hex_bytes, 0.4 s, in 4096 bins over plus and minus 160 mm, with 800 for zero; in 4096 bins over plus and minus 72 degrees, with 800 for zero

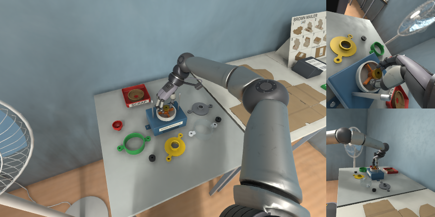R 14 482 444, 1 100 1, -84 2 -55, 33, tips 12 16 105, 20 62 106, 6 63 106, -8 34 55. Base. Head -22 48. Camera 581, 0 74 67, 100 0 0

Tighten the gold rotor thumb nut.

7F68028007F7801579962800800800800800800800800800800800800800800800800800
